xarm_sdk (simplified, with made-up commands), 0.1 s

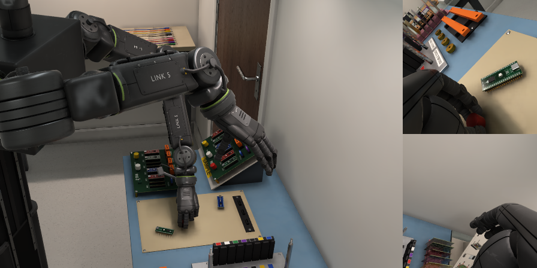R 560 -101 502, 0 0 -100, 100 0 0, 81, tips 13 -10 103, 18 89 104, 3 90 105, -11 90 102, -24 88 86. L 357 210 14, 0 0 -100, -34 94 0, 11, tips 12 -26 104, 21 -49 105, 5 -51 105, -8 -34 52, -17 -34 46. Base. Camera 640 -829 1020, -19 82 -54, 97 24 3
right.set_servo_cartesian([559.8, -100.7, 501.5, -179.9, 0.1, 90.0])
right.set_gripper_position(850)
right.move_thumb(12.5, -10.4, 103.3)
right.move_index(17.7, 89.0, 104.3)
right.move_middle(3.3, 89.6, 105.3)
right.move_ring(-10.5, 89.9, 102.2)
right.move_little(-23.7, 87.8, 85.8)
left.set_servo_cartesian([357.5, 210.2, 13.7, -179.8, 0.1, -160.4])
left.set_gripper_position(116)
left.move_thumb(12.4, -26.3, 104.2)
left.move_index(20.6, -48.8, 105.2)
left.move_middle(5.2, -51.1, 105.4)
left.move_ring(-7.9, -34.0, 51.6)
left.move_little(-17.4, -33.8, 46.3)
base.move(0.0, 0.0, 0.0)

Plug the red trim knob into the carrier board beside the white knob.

right.set_servo_cartesian([559.9, -100.4, 501.5, -179.9, 0.0, 89.9])
left.set_servo_cartesian([357.6, 210.2, 13.6, -179.8, 0.1, -160.4])
left.set_gripper_position(0)
left.move_thumb(13.5, -32.7, 102.9)
left.move_index(19.8, -45.1, 104.1)
left.move_middle(4.9, -48.6, 104.2)
left.move_ring(-8.9, -34.0, 50.1)
left.move_little(-17.1, -33.8, 46.2)
base.move(0.1, 0.0, 0.0)
